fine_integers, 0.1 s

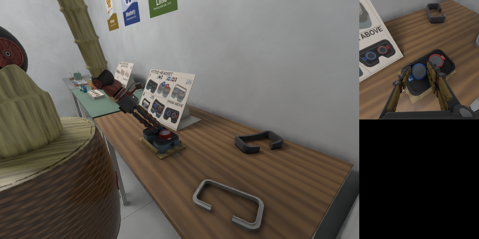R 392 223 86, 61 -19 -77, -29 -96 1, 49. Camera 236 -450 407, 35 85 -41, 91 -40 -6
39238,22345,8610,28238,-4065,10210,4867

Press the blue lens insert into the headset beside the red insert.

39158,22256,8660,28208,-4054,10205,5791
